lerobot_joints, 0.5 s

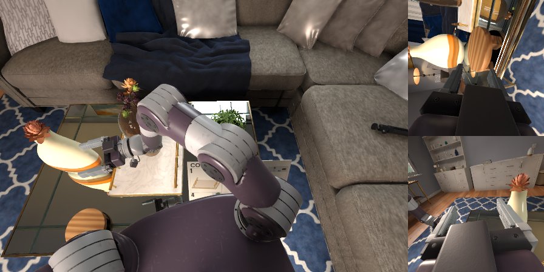R joints -36 52 21 90 -55 -77 14, 388 273 395, 1 100 -4, 100 -1 1, 94. L joints 106 88 29 51 -127 -73 -80, 152 487 92, 87 -27 -40, -38 12 -92, 60. Torso joints 578. Base. Camera 7 -17 979, 51 -16 -84, -30 -95 0
{"right_j1.pos": -36.0, "right_j2.pos": 51.8, "right_j3.pos": 20.7, "right_j4.pos": 89.7, "right_j5.pos": -55.3, "right_j6.pos": -77.2, "right_j7.pos": 14.0, "right_grip.pos": 100, "left_j1.pos": 106.1, "left_j2.pos": 88.2, "left_j3.pos": 29.2, "left_j4.pos": 51.0, "left_j5.pos": -127.1, "left_j6.pos": -73.0, "left_j7.pos": -80.1, "left_grip.pos": 64, "t1.pos": 577.9, "forward.pos": 0.0, "left.pos": 0.0, "turn_left.pos": 0.0}

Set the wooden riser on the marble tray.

{"right_j1.pos": -36.0, "right_j2.pos": 51.8, "right_j3.pos": 20.7, "right_j4.pos": 89.7, "right_j5.pos": -55.3, "right_j6.pos": -77.2, "right_j7.pos": 14.0, "right_grip.pos": 100, "left_j1.pos": 101.2, "left_j2.pos": 95.0, "left_j3.pos": 29.1, "left_j4.pos": 47.1, "left_j5.pos": -122.1, "left_j6.pos": -70.7, "left_j7.pos": -82.0, "left_grip.pos": 63, "t1.pos": 577.9, "forward.pos": 0.1, "left.pos": -0.2, "turn_left.pos": 0.0}
